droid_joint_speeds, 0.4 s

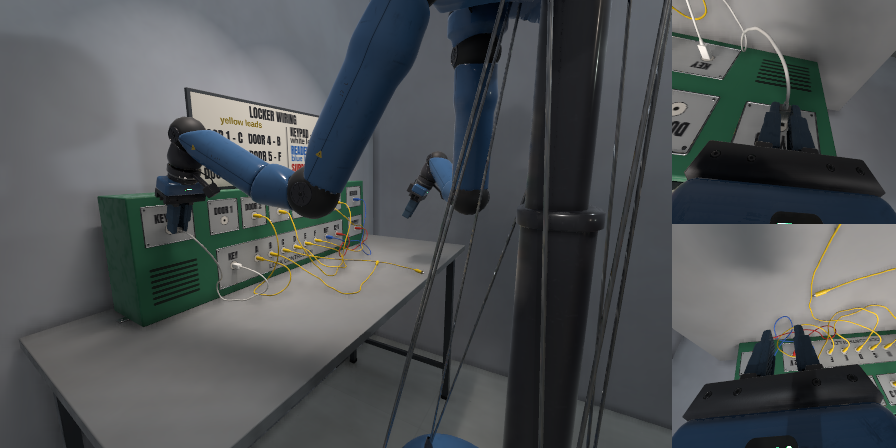R joints 56 -6 122 26 -102 -56, 351 -449 987, 47 7 -88, -15 99 0, 29. L joints 12 22 97 5 -96 -10, 625 311 1036, 39 0 -92, 0 100 0, 15. Torso joints 780. Base. Camera -111 686 1157, 57 -80 -17, -82 -58 -2

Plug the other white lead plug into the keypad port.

[0.00, 0.00, 0.00, 0.00, 0.00, 0.00, 0.69, -0.01, 0.02, -0.03, 0.00, 0.01, 0.01, 1.00, 0.000, 0.000, 0.000, 0.000]
